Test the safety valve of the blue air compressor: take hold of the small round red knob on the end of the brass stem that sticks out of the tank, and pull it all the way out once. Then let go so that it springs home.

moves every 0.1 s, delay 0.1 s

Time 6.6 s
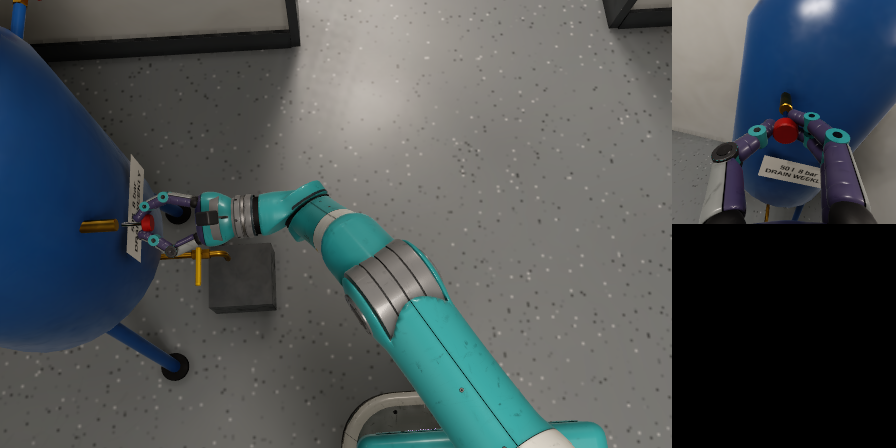C572 R430699314400500492493465594011t500486621i510511623m490511623e512651281

R510499503t500506498i500495498m500495498
Rt500499500i500501500m500501500
Rt500498500i500502500m500502500
Rt500498499i500502499m500502499
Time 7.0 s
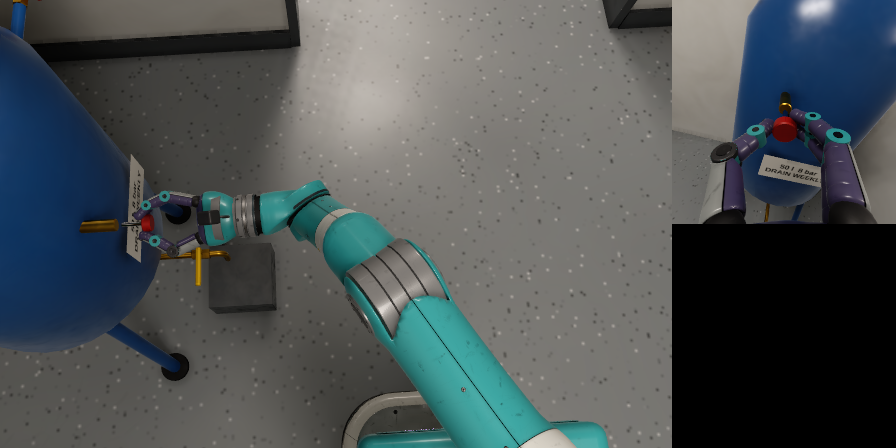C572 R433699315400500493493466594016t500483622i510513624m490514624e513650281

Rt500497499i500504499m500504499
R502501498t500487501i500515500m500515500
R508500498t500478501i500523500m500522500
R518500500t500472501i500528500m500527500
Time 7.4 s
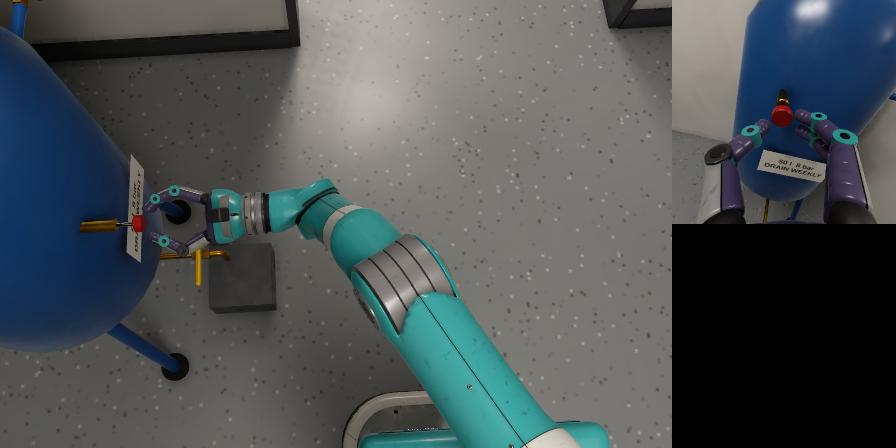C572 R435699315400500493493466594038t500472622i510524623m490525624e514649282

R526500501t500471500i500529499m500529499
R532499503t500476500i500529499m500529499
R534500503t500485501i500518500m500518500
R530500503i500512499m500512499
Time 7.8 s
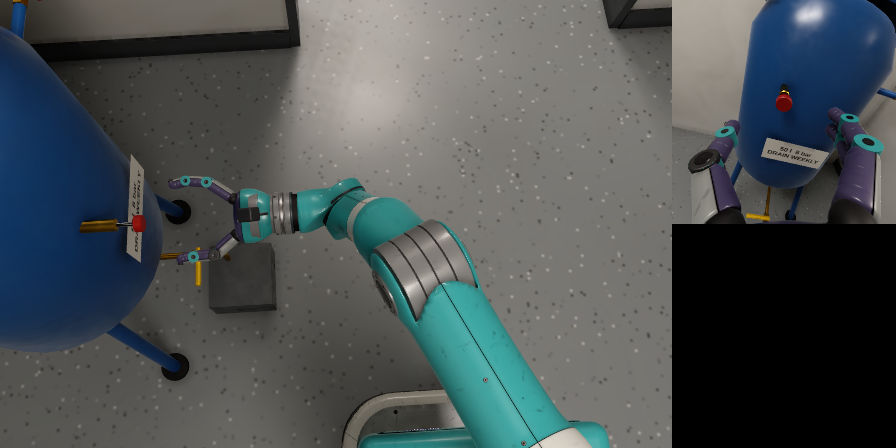C572 R447699316400500493494466594102t500441623i510558623m490558624e521645285

R522500502t500495500i500505500
R512499501t500497499
hold
hold
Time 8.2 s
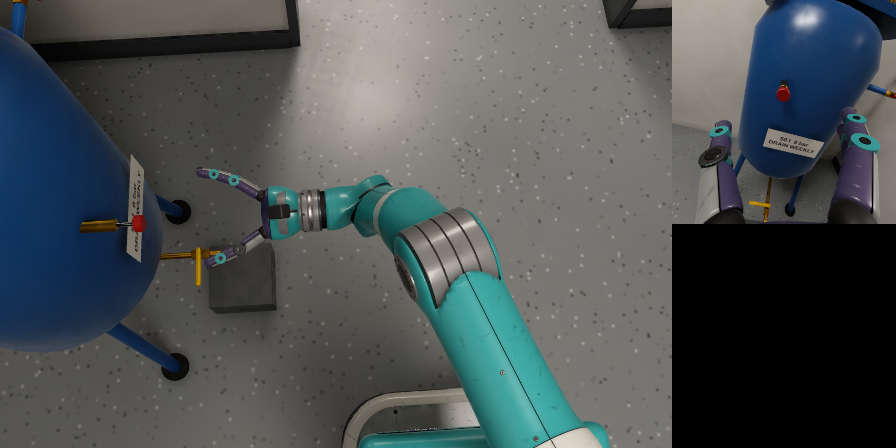C572 R453698316400500493494466594106t500437623i510563623m490563623e524643287

hold
hold
hold
hold
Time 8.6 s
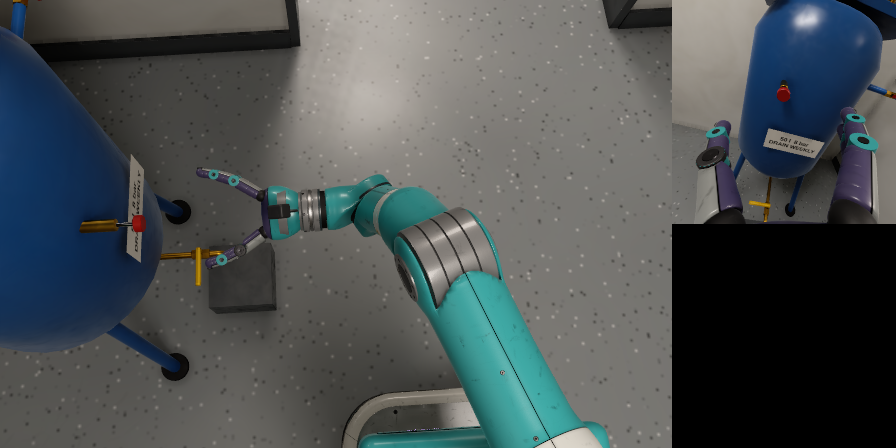C572 R453699316400500493493466594106t500437622i510563623m490563623e524643287

hold
hold
hold
hold
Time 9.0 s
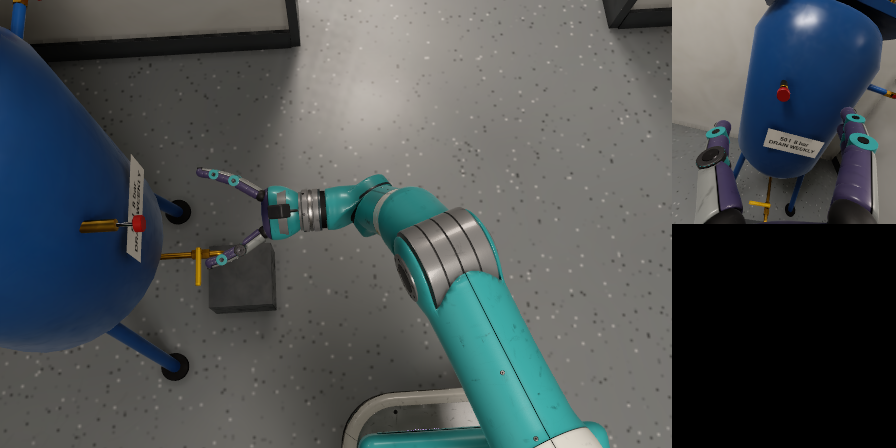C572 R453699316400500493493466594106t500437622i510563623m490563623e524643287

hold
hold
hold
hold
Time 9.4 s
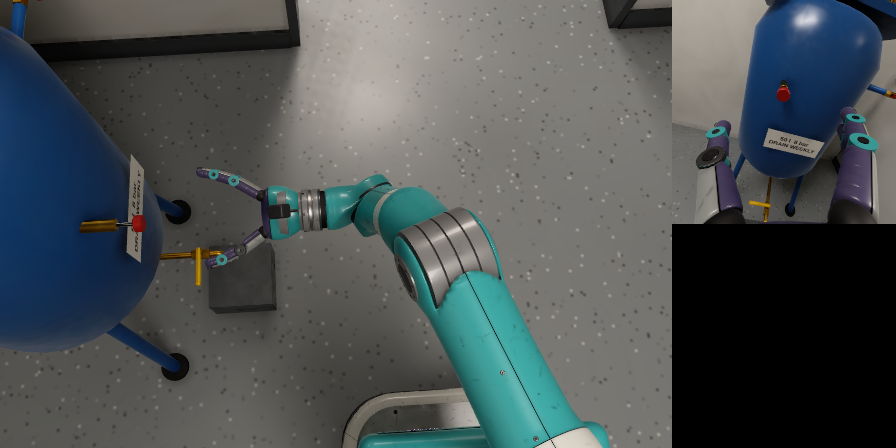C572 R453699316400500493493466594106t500437622i510563623m490563623e524643287

hold
hold
hold
hold
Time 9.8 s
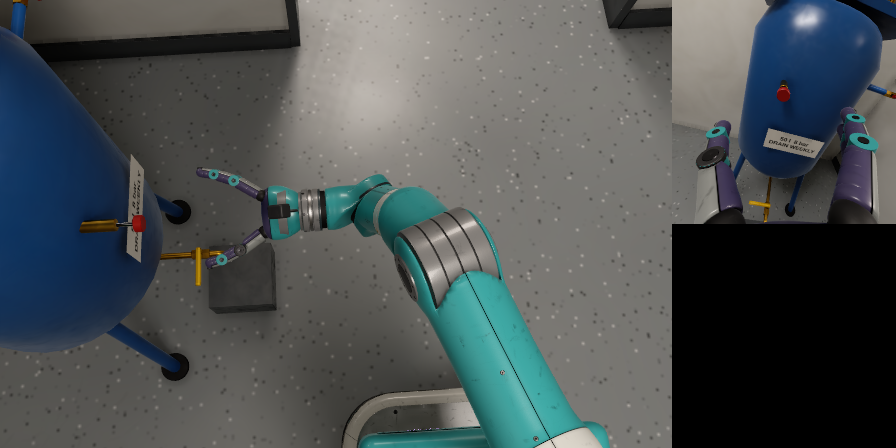C572 R453699316400500493493466594106t500437622i510563623m490563623e524643287

hold
hold
hold
hold
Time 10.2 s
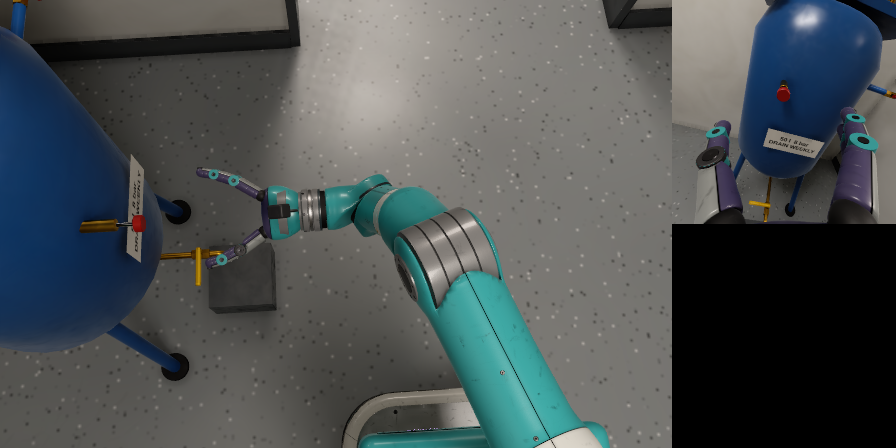C572 R453699316400500493493466594106t500437622i510563623m490563623e524643287

hold
hold
hold
hold
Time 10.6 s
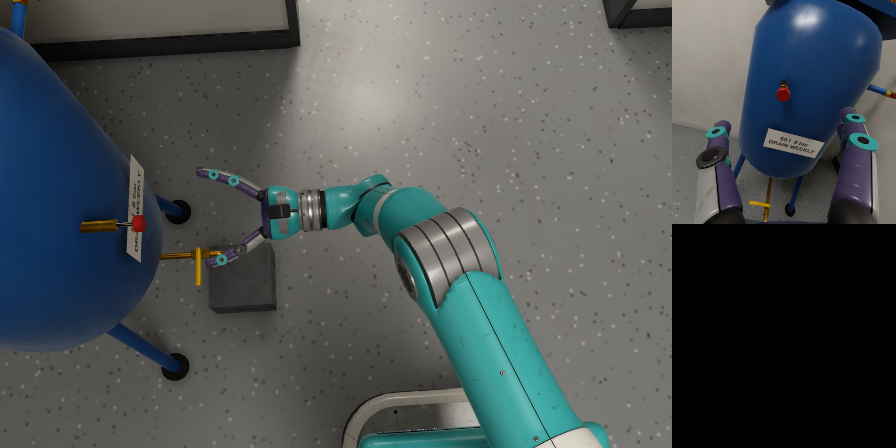C572 R453699316400500493493466594106t500437622i510563623m490563623e524643287

hold
hold
hold
hold
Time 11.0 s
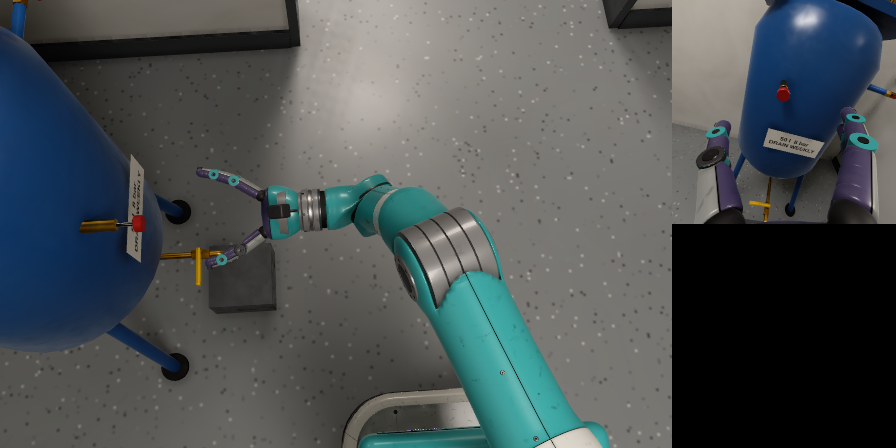C572 R453699316400500493493466594106t500437622i510563623m490563623e524643287

done
